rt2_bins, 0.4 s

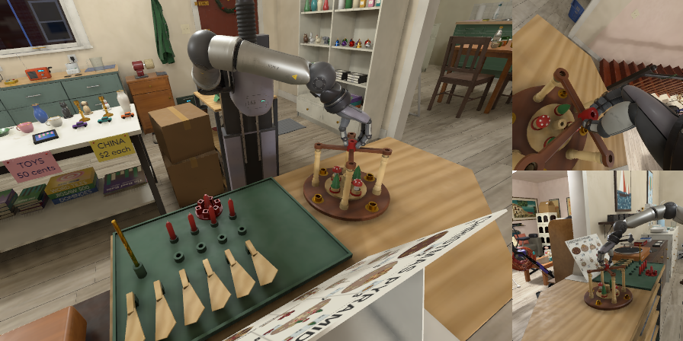R 502 168 177, 2 1 -100, 30 95 2, 16, tips 13 23 104, 17 53 105, 4 50 106, -11 46 102. Base. Camera 1015 -211 485, -82 17 -54, 25 97 -7

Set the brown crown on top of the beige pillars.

0 128 128 123 128 128 128 253 128 128 128 128 128 128 128 128 128 128 128 128 128 128 128
